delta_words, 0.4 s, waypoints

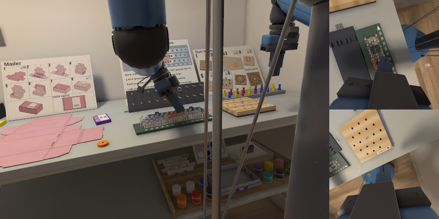R 374 87 649, 0 99 14, 100 0 -2, 2. L 39 192 642, 45 89 -11, -22 -1 -98, 1. Base. Camera 250, -2 28 96, 100 8 0

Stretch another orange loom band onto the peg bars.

R right 0 tipaway 0 open 4 L left 2 down 1 near 6 tipright 2 open 4 B500500500
